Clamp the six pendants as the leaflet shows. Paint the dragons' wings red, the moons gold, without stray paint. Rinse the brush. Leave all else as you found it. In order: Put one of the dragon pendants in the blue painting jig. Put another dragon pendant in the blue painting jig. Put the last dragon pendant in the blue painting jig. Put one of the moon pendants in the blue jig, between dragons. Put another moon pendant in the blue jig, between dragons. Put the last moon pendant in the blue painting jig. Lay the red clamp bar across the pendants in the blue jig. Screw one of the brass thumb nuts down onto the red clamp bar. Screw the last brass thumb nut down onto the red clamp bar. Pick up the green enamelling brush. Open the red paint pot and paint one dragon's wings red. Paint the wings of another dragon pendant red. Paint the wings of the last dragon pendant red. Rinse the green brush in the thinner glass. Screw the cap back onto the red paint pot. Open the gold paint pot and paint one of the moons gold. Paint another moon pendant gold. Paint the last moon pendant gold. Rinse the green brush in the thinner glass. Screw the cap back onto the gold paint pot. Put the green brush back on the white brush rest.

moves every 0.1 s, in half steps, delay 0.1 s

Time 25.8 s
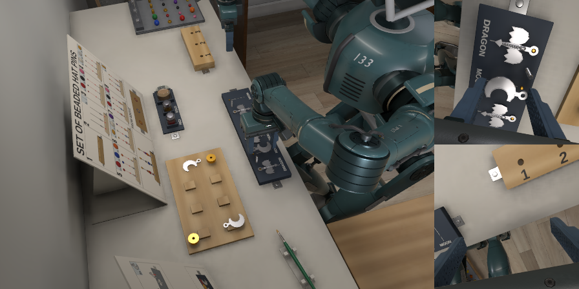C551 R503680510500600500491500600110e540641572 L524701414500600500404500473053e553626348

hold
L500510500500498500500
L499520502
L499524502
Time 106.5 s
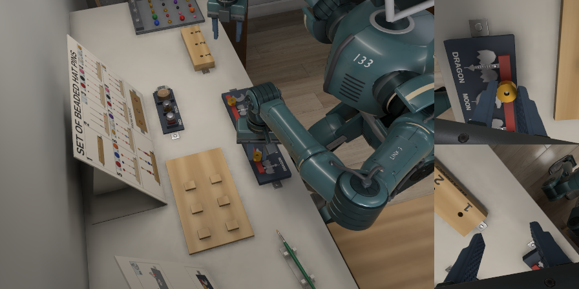C551 R503680510500600500597500477060e542639572 L520701406500600501401500514025e555643339

L500502500497618501500
L498502499499618502500
L498502499500618500500e501506498
L498504499499618502500
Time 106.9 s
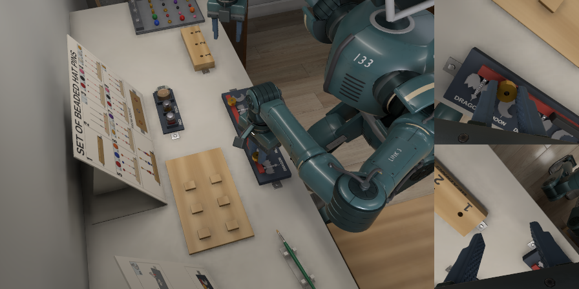C551 R503680510500600500597500477060e542638572 L520701406500600500447500585025e555645339

L498504499499618502500
L498504499497620501500
L498504499497620501500e497506503
L498502499499610502500
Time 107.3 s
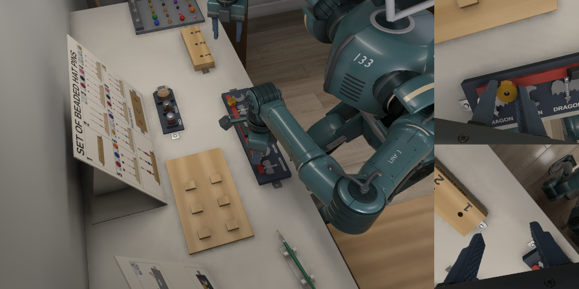C551 R503680510500600500597500477060e542638572 L520701406500600501531499595025e555647339

L498502499500570500500
hold
L497502501499504502500
hold
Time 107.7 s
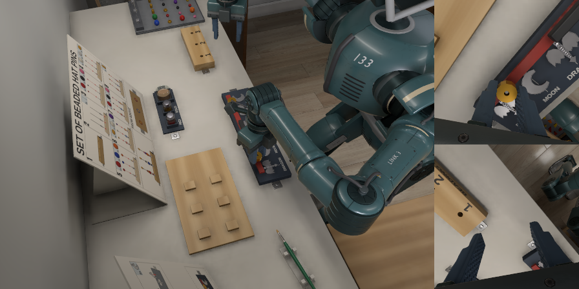C551 R503680510500600500597500477060e542638572 L520701406500600501574499567025e555647339

hold
L500500500500500500500
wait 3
L500500500500500500510
L500500500500500500507
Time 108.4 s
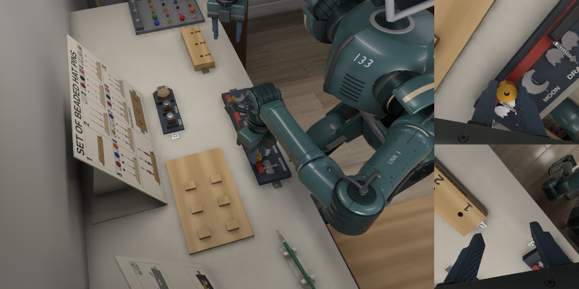C551 R503680510500600500597500477060e542638572 L520701406500600501575499566025e555647339

L500500500500496500500
L500502500500460500500
L498502499500414500500
L498502499500388500500
